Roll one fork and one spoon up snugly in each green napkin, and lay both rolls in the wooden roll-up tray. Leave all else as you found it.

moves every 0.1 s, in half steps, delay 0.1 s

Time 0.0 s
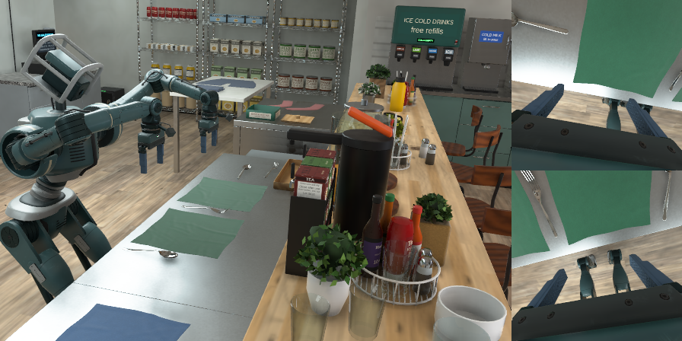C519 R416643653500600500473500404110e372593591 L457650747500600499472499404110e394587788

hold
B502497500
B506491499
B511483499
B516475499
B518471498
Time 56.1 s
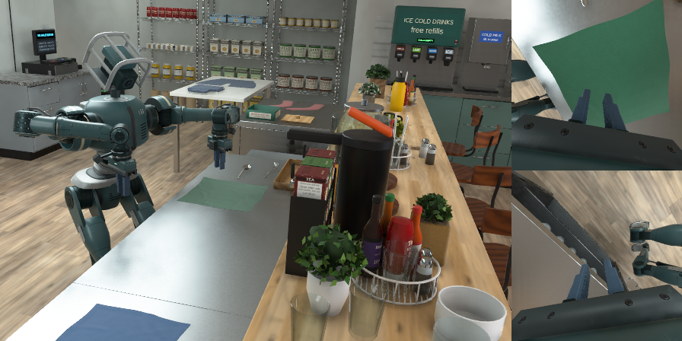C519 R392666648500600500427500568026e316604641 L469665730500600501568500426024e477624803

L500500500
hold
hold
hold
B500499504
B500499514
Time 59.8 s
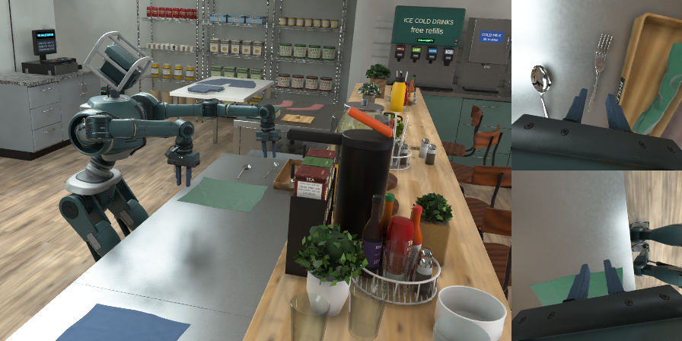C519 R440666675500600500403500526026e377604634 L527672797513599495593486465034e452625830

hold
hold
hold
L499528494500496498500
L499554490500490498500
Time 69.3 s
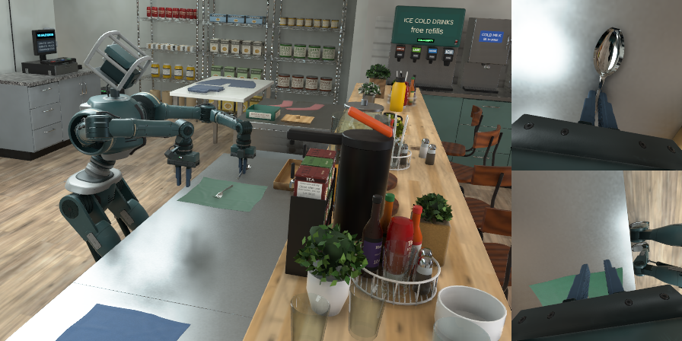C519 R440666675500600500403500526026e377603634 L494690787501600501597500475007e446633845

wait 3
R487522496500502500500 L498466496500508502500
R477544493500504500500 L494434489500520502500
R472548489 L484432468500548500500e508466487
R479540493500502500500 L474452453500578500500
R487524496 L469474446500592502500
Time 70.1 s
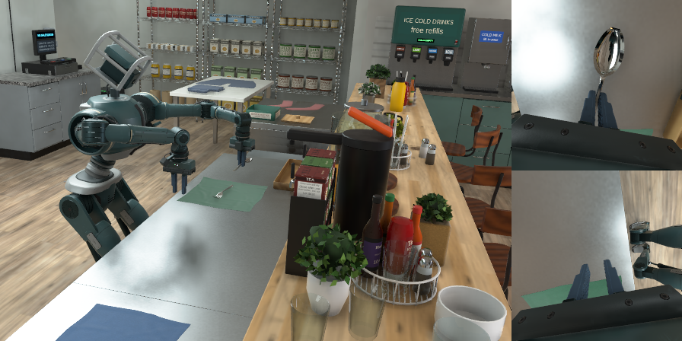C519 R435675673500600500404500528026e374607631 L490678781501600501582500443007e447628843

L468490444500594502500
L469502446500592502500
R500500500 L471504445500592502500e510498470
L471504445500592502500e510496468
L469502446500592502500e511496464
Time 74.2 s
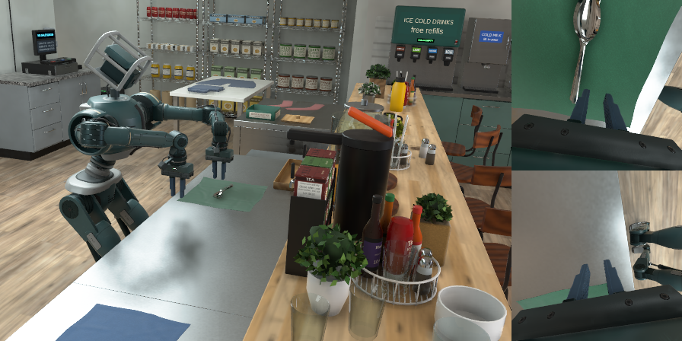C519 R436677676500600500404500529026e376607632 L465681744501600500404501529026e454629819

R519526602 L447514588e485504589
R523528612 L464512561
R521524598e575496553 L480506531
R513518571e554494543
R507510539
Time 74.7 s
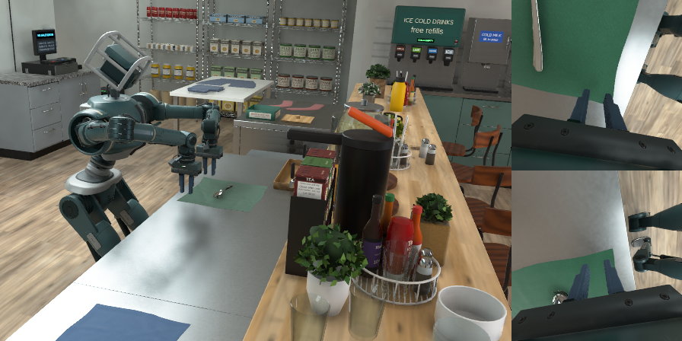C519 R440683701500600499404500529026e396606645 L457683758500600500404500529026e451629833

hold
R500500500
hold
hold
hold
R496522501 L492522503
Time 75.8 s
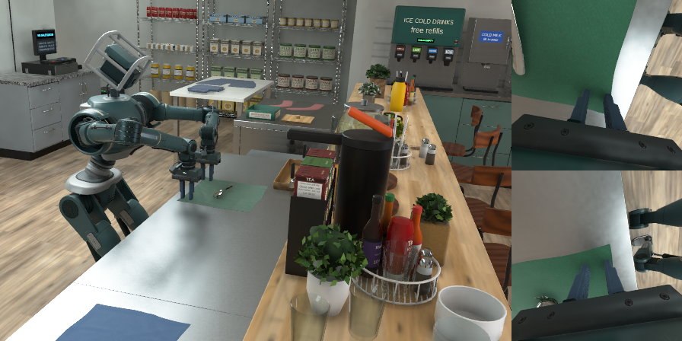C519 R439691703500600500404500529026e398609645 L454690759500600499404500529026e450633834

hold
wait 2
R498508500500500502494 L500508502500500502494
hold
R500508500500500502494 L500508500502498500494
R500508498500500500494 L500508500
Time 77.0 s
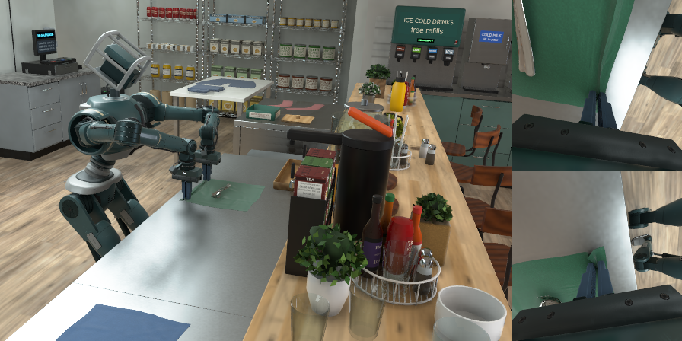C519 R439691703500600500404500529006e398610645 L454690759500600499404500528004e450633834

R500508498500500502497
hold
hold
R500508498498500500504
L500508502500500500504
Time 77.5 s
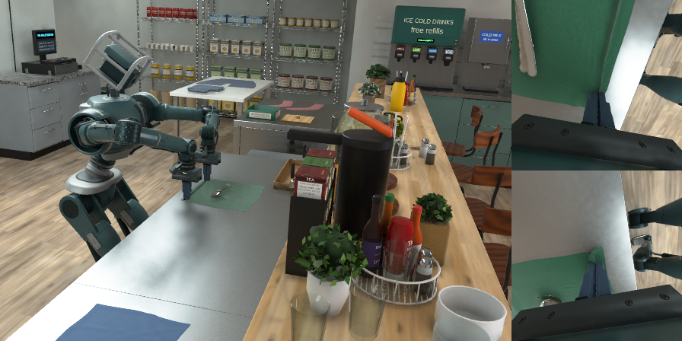C519 R439691703500600501404499529002e398610645 L454690759499600500404499528002e450633834

hold
hold
hold
hold
R482492504 L485488506
R471474508500500502500 L475470509502500502500
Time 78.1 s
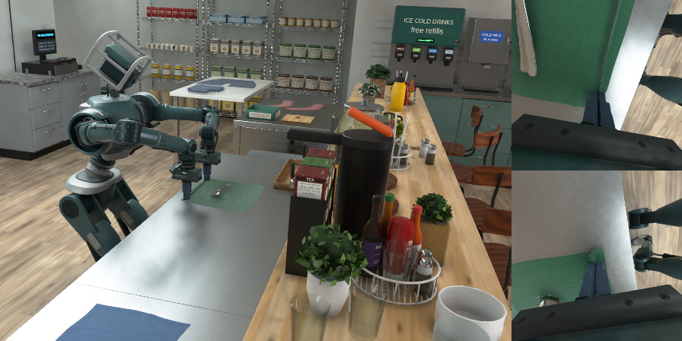C519 R439691703500600500404500529002e398610645 L454690759499600499404499528002e450633834

R492456501503500508500 L500454500503500508500
R527452490504500514500 L539452489506500515500
R552460483507500519500 L564462482507500523500
R558472482507500523500 L570474481507500525500
R562482482507500523500 L572484479507500523500
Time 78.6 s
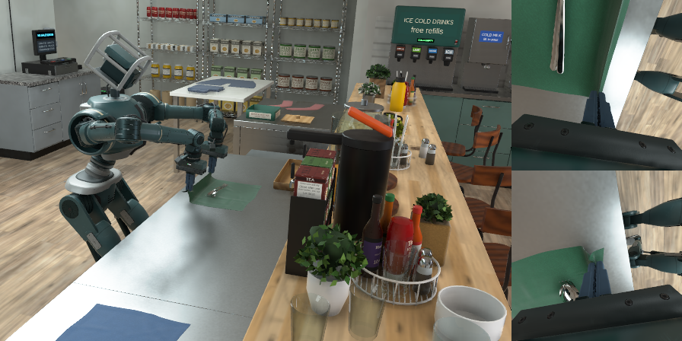C519 R445680702486599505405485528002e400608648 L463679756483599504406483528002e453629827

R566490479505500524500 L574492478507500523500
R564500480507500521500 L570504481507500519500
R560508480506500517500 L566514481506500515500
R556516481504500514500 L562520482506500511500
R554522481502500512500 L560524484505498509500
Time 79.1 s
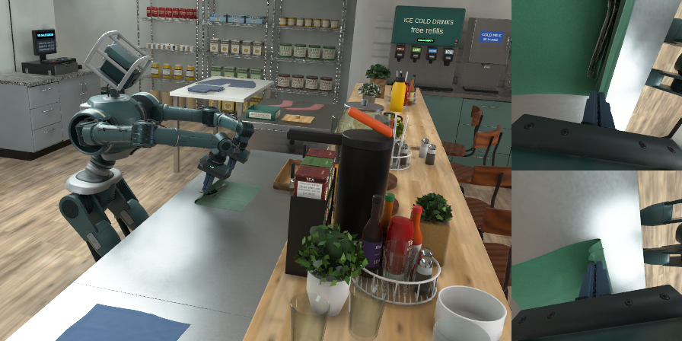C519 R461680697468594510410466527002e411615660 L481680751466594509410465527002e454630805

R548528484 L557528487
R543528486500500502500 L549528488
R533524488500500498500 L537524491499500496500
R523522491497500494500 L531522492499500494500
R519518491497500494524 L528518494499500492524e465502418
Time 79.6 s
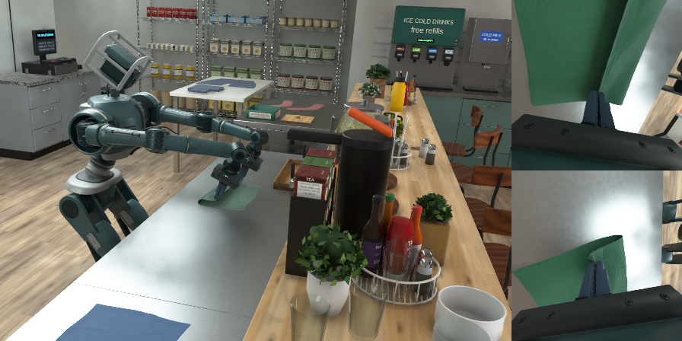C519 R471686694465593511411464526002e417622670 L491686748464593509411463526002e450631787

R511512494498500496500 Le472500439
Le486500474
L502502502
hold
hold
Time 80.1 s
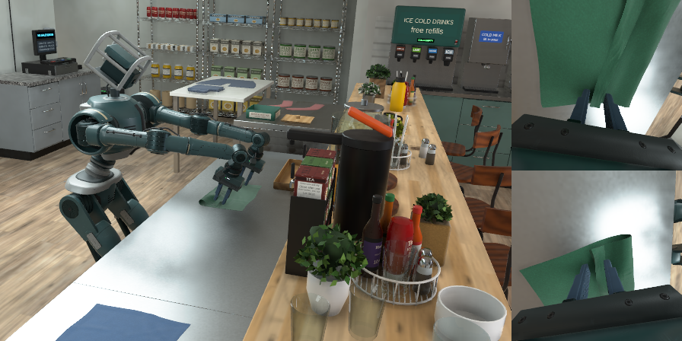C519 R473688693468594509410466527026e418623672 L494687747467594509410466526026e445631775

hold
hold
R515472494499500494500 L512472496499500494500e508486515
R535448489496500488500 L526450495496500488500e507472509
R549460488493500479500 L537462491493500479500e511478519
R555492485492500473500 L543492486492502473500
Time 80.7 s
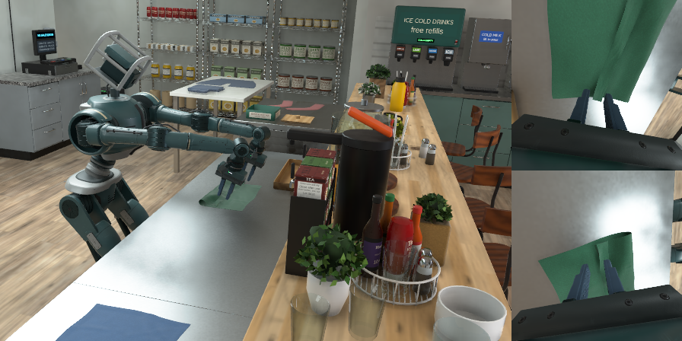C519 R478681692474596508408472527026e419621673 L498681746473596508408472527026e446628776

R560510480492500469500 L547508486492502469500
R562514482490500467500 L547514488489500465500
R551512485492500473500 L537512487490500471500
R525508493496500484500 L519508493
hold
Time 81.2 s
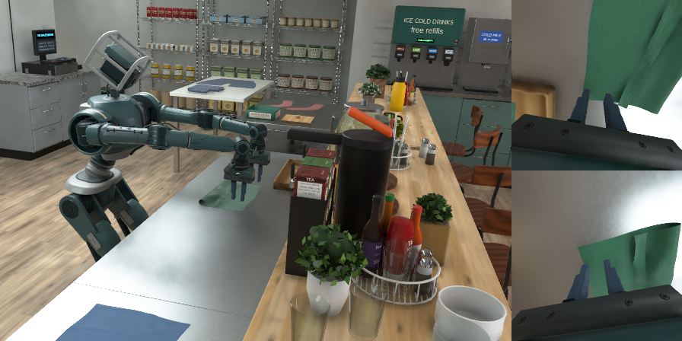C519 R492683688500600501404500528026e419620674 L509683743500600500404500529026e451629791

hold
hold
R500522500 L500520502
R502542500 L498540502500500498500
R502542500498500500500 L498542502
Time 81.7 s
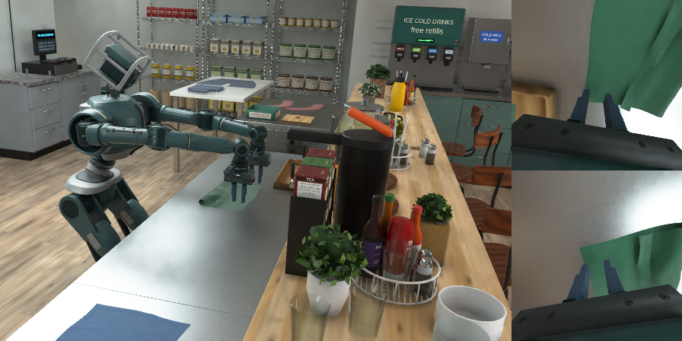C519 R492688687500600501404500528026e419622673 L509687743500600500404500529026e451631791

R500528500 L500528500
R498514500 L500514500
hold
hold
R500506500500500502494 L500508500500500502494
hold
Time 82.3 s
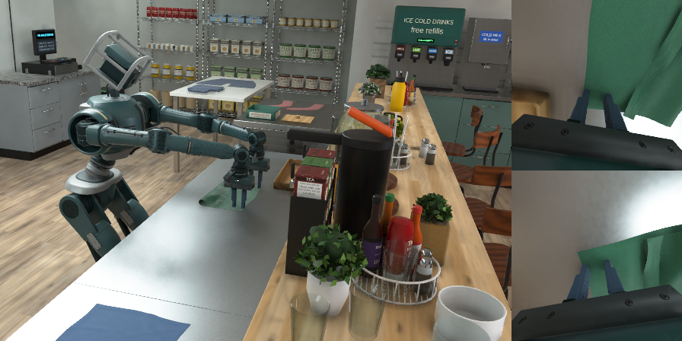C519 R492691688501600500404501528026e419624674 L509690743501600500404501529026e451633791

L500508500500500500494
R500508500500500500494 L500508500500500500494
L500508500500500502494
R498506498500500502495 L500508500500500502495
L500508500502500500497
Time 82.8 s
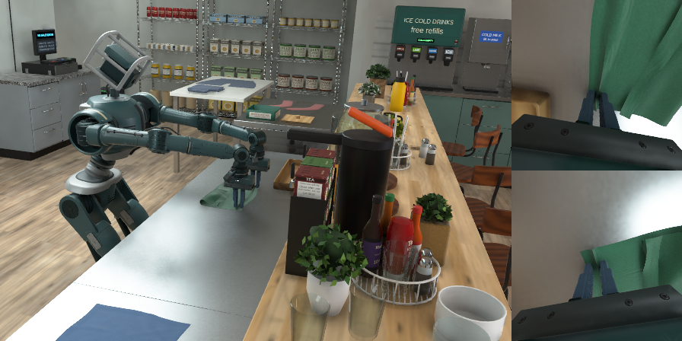C519 R492691688501600499404501528010e419624674 L509690743500600499404501528008e451633791

R500508500500500502497 L500508500502500500497
hold
R500506500500500500497 L500508502500500502497
hold
hold
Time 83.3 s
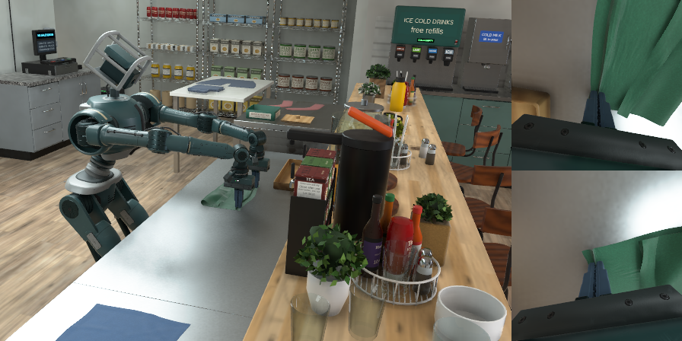C519 R492691688501600500404501528002e419623674 L509690743500600500404501528002e451633791

R500506500500500502504 L500508500500500500504
hold
hold
hold
hold
R486482504500500500500 L485482506
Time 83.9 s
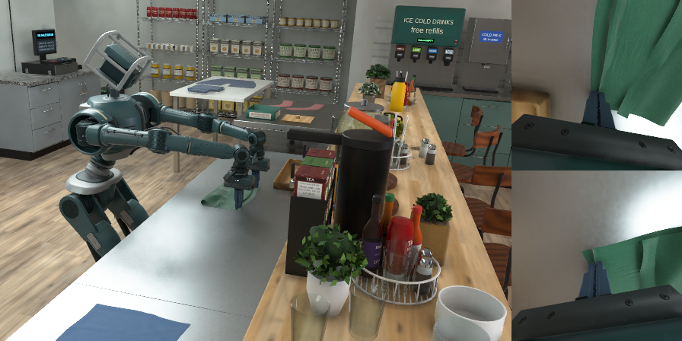C519 R492691688500600500404500528002e419624674 L509690743501600499404501528002e451633792

R469456510500500498500 L469458510500500498500
R455436514499500492500 L457438514497500492500e515474583
R447434515496500488500 L449436515496500486500e509470588
R440438516496500482500 L442442518496500482500e504470590
R434448521493500477500 L436452520493500479500e499480587
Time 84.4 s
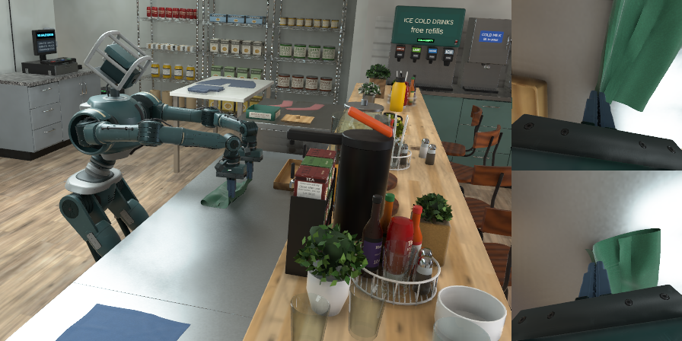C519 R484679690506600498404506528002e412612662 L500679745507600498404507528002e454628808

R426462524492500473500 L430464521493500475500
R423480526492500473500e444454459 L428478521493500475500
R422500524493500475500 L428494519493500477500
R424514524493500479500 L430508519493500479500
R434526523494500485500 L438522518494502483500
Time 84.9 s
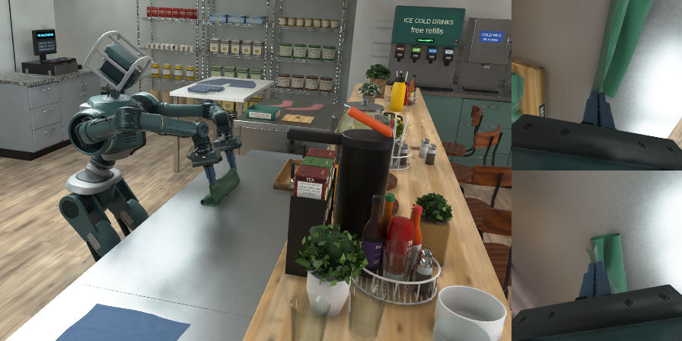C519 R464671696530595491409531527002e396599648 L482671751529595492409530527002e452626829

R446532517496500488500 L445530515496502486500
R452536516497500492500 L451536514497500490500
R455540514498500496500 L457538512
R461542511500500500500 L463540511500500500500
R465542511502500504500 L467542510502500504500
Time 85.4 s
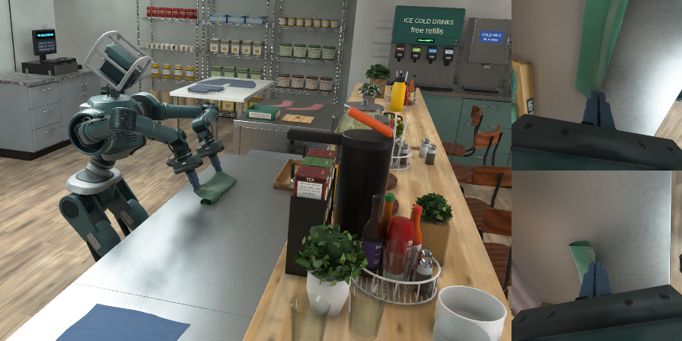C519 R448681701540591488413542526002e394601645 L466680755540591488413542526002e450632837

R473540508503500510500e510512503 L473540508503500510500
R481536507504500514524 L481536507504500514524
R488522504501500510500 L490522503
R496508501501500504500
hold
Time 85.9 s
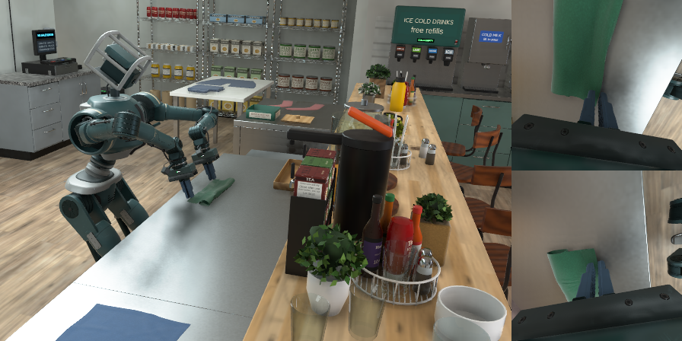C519 R443689702533594490410534527016e396604646 L461688757533594490410535527017e449635837

L500500500
hold
hold
hold
R494468499500500502500 L496474501500500502500
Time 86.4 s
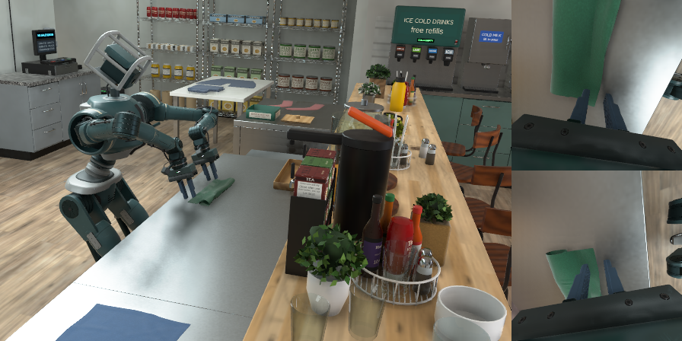C519 R443689702533594490410534527026e396604646 L461688757533594490410535527026e449635837

R489436491502500504500 L496450501501498504540
R489424459504500516500 L510444497502492512500
R490432425508498527500 L527456492503484524500e509470477
R496444404511496535500 L541472487504478534500
R495454402513496535500 L546484484505476536500
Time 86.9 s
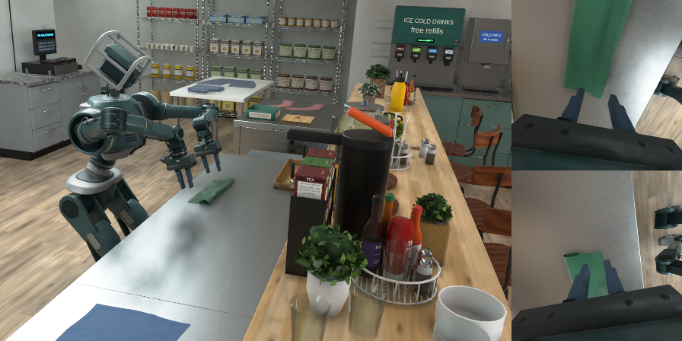C519 R441675694522597493407523527026e385599639 L463678756525597493406526521047e450629835

R496464420510498529500 L547494486506478531500
R497476444507498521500e487500494 L539496489507482525500
R498488472 L521498493504490516500
L508500497501496504500
hold
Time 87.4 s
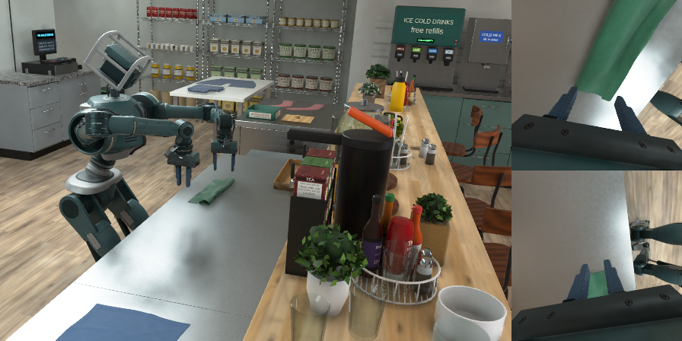C519 R440666675500600501404500526026e377600634 L473676753499600500400499505066e453628825

hold
hold
hold
R500502498
R502502498
hold
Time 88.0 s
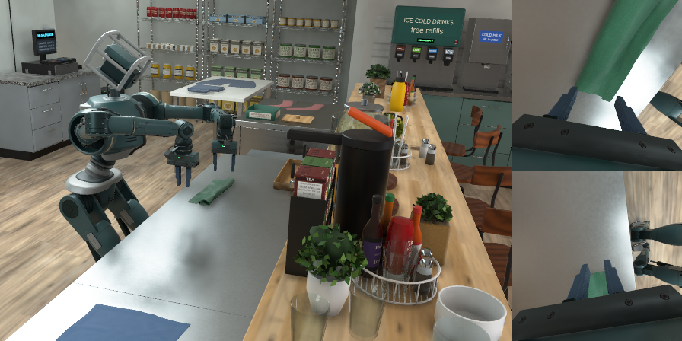C519 R440666675500600500404500526026e377600634 L473676753500600500400500505066e453628825

hold
hold
B500500495
B500500481
B500500464
B500500449
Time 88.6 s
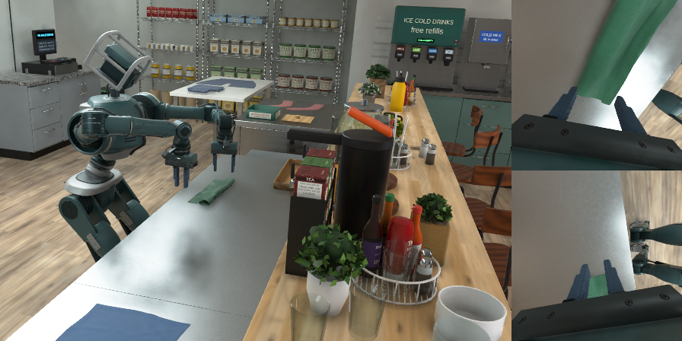C519 R437666672500600500405500530026e374600634 L473676749500600500400500508066e454628823

B500500442
B500500443
B500500452
B500500468
B500500488
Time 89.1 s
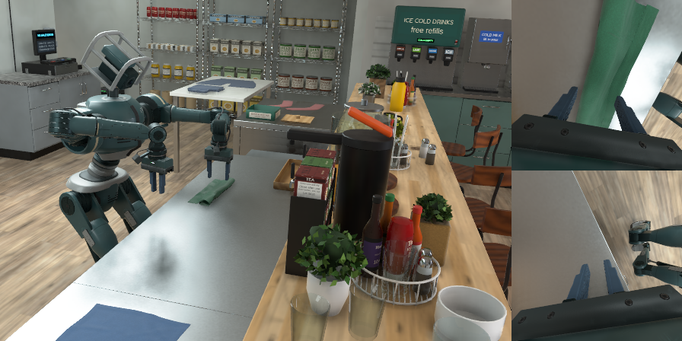C519 R418666656501600500413500548026e347600631 L468676724500600500404500528066e465628798

hold
hold
hold
hold
L506524498500510500500
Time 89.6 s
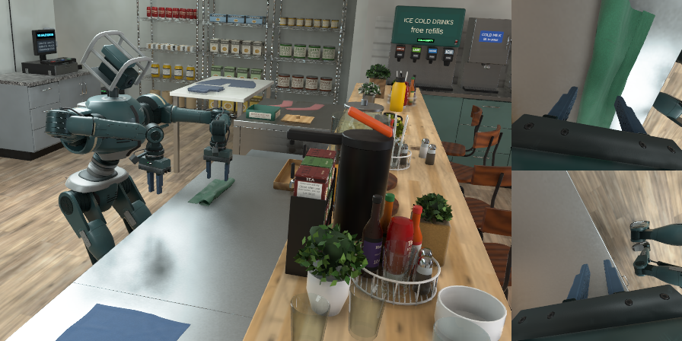C519 R418666656500600500413500548026e346600631 L468676724500600500404500528066e465628798

L509546496500518500500
L509556495500514500500
L503550497500508500500
L500542500
L500530500
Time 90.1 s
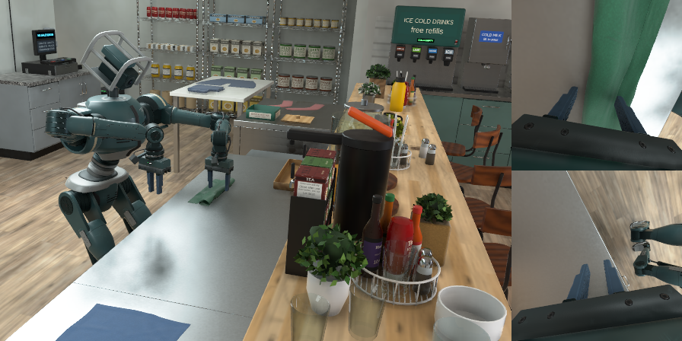C519 R418666656500600500413500549026e346600631 L470687723500600500407500538066e465633798

L502516499
L500504500
hold
hold
L500502500500500500494
hold
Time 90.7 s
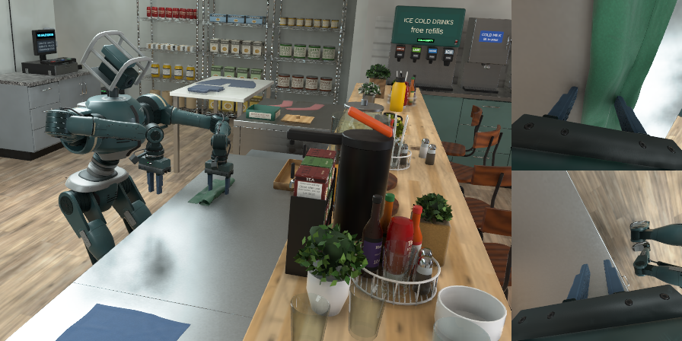C519 R418666656500600500413500549026e346600631 L470690723500600500407500538061e465635798

L500502500499500498494
hold
L503502501500500500494
hold
L502502499500500500494
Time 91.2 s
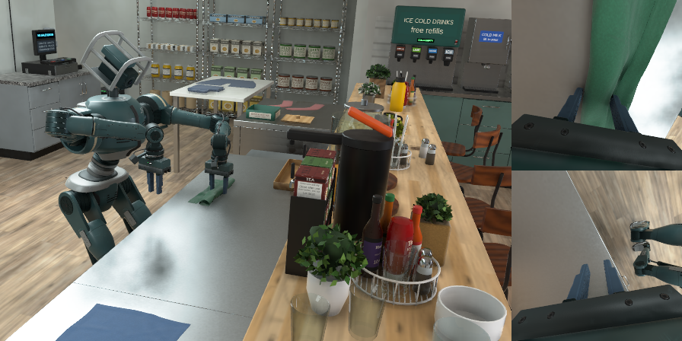C519 R418666656500600500413500549026e346600631 L470690723500600500407500538049e465635798

hold
L500502500499500498494
hold
L500502500500500500494
hold
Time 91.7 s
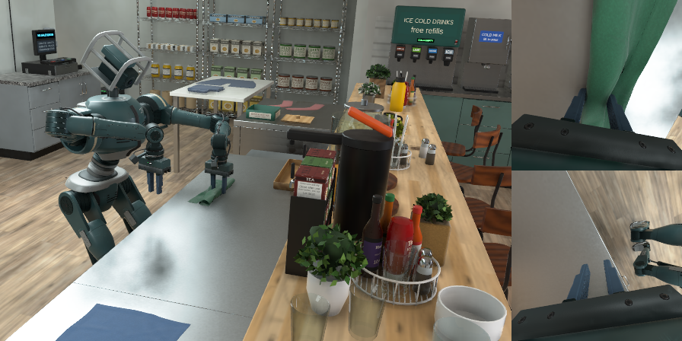C519 R418666656500600500413500549026e346600631 L470690723500600500407500538033e465635798

L500502500500500500494
hold
L502502499499500498497
hold
hold
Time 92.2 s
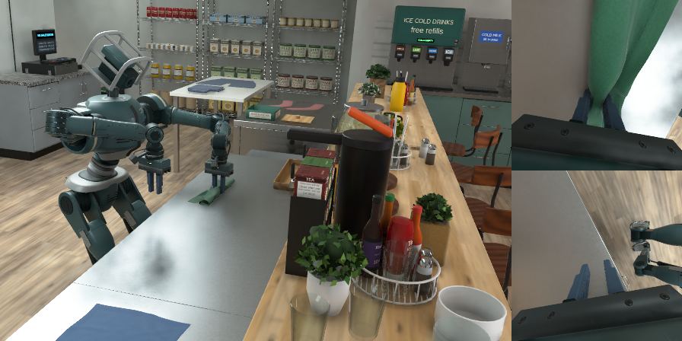C519 R418666656500600500413500549026e346600631 L470690723500600500407500538022e465635798

hold
L500502500502500499496
hold
L500502500500500500496
hold
L500502500500500500496
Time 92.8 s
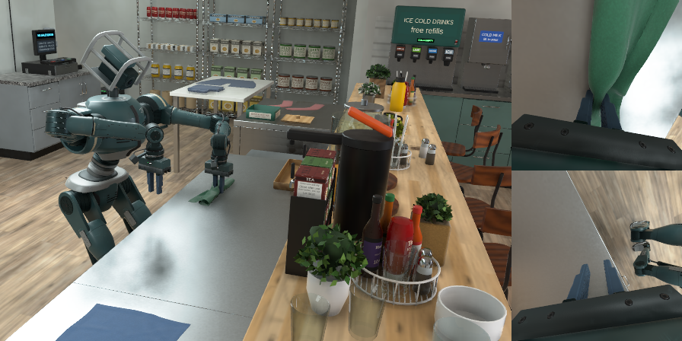C519 R418666656500600500413500549026e346600631 L470690723500600500407500538015e465635798

hold
L502502499500500500497
hold
hold
hold
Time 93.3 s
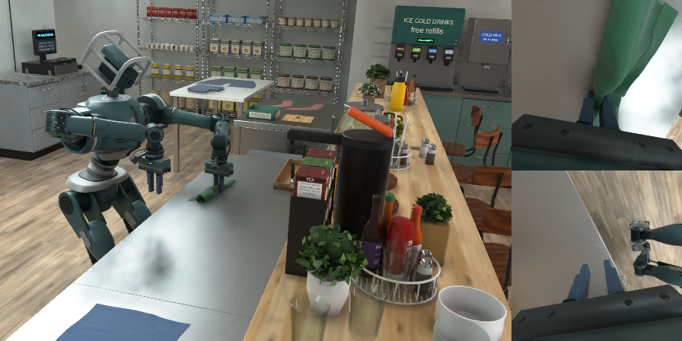C519 R418666656500600500413500549026e346600631 L470690723500600500407500538010e465635798

L501502502500500500497
hold
L500502500
hold
hold
L500470500
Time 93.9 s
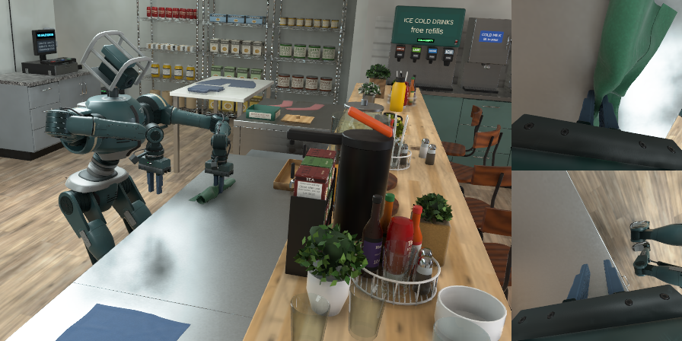C519 R418666656500600500413500549026e346600631 L470690723500600500407500538009e465635798

L500436500
L502408499499498498500e504450499
L503404503500494500500
L518408514499478498500
L532424528499458496500
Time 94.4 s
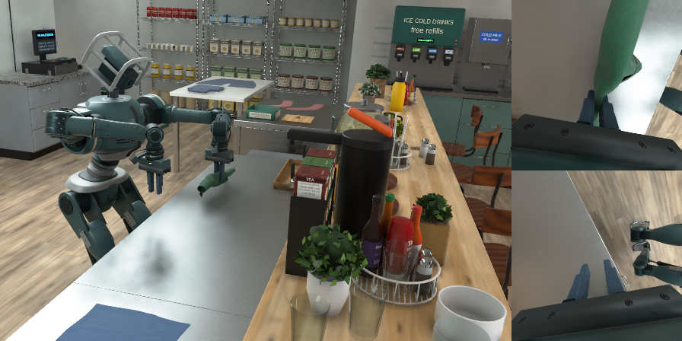C519 R418666656500600500413500549026e346601631 L470671723500600500406500534009e465625798

L546454540498440494500
L552478546496432495500
L557492549496428495500
L557496549496428495500e498494544
L555498547493428494500
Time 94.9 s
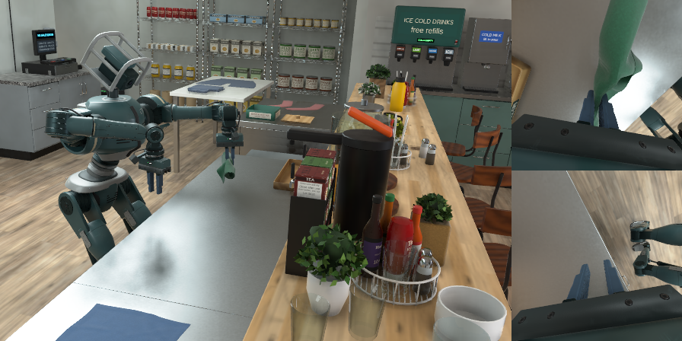C519 R418666656500600500413500549026e346601631 L482662734504600499401504483009e465622806

L557498547493428494500
L556498549493428494500
L555496547492428495500
L555498547490428495500
L557498547490428495500
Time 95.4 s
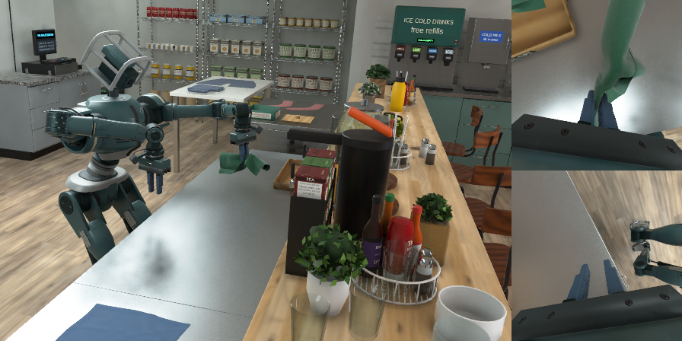C519 R418666656500600500413500549026e346600631 L499661748511599497439504421008e464623818

L557498549490428495500e496496523
L555496547490430495500e494494524
L555496547488428496500e493498522
L556498549488428496500e495502519
L555496547486430497500
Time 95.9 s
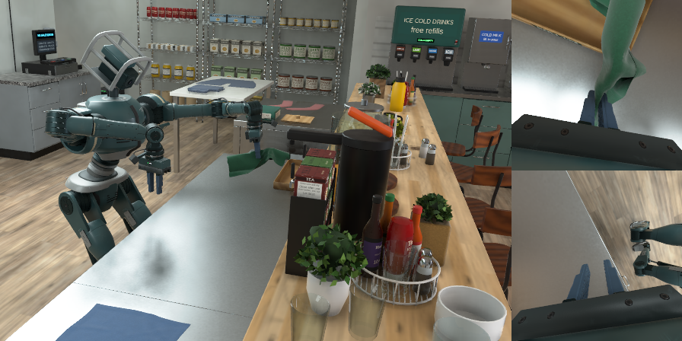C519 R418667656500600500413500549026e346601631 L514661761516599496502495400008e463623824

L555496547486430497500
L556500549486428497500
L555498547483430496500
L555496547483430496500
L555496547484430498500
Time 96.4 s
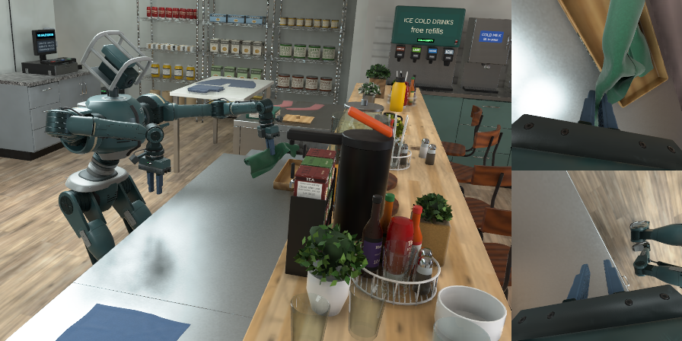C519 R418666656500600500413500549026e346600631 L527660772521598494557483419007e462623825

L554496546482432498500e499496496
L551496544481436496500e504492494
L541496534486450497500e502492493
L526498522491466499500e500494494
L513500512496482500500e500502496
